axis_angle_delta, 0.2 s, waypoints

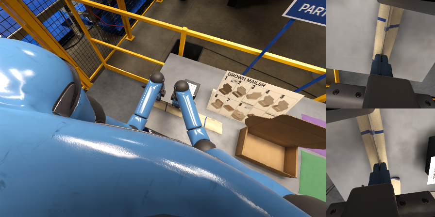R 445 88 93, 0 0 -100, 100 1 0, 2. L 442 222 94, 0 0 -100, -100 -1 0, 2. Base. Camera 84 24 868, 36 17 -92, 42 -91 0

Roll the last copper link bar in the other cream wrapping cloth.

right position: 5.2 0.0 -3.8; rotation: 0.58 -0.74 -0.33 0.4; gripper: 0.4
left position: 5.1 0.1 -3.8; rotation: 0.90 0.25 -0.36 0.3; gripper: 0.4
base: 0.0 0.0 0.0
